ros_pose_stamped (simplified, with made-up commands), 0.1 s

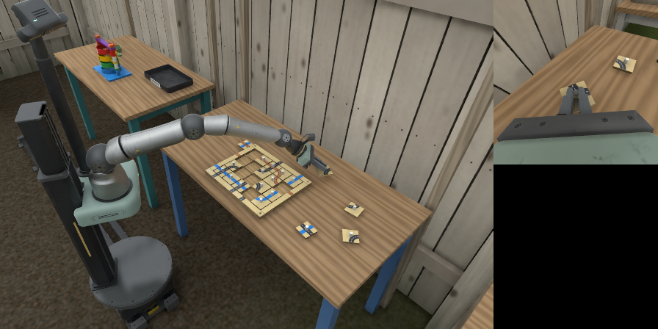R 912 -184 857, 73 -34 -59, -43 -90 -1, 10. Base. Camera 284 -1169 1809, 22 74 -64, 96 -28 0
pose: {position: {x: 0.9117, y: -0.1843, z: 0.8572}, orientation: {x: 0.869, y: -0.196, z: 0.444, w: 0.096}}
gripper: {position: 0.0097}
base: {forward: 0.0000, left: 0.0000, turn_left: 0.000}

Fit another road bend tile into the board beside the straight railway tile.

pose: {position: {x: 0.8781, y: -0.1676, z: 0.8654}, orientation: {x: 0.851, y: -0.266, z: 0.433, w: 0.134}}
gripper: {position: 0.0004}
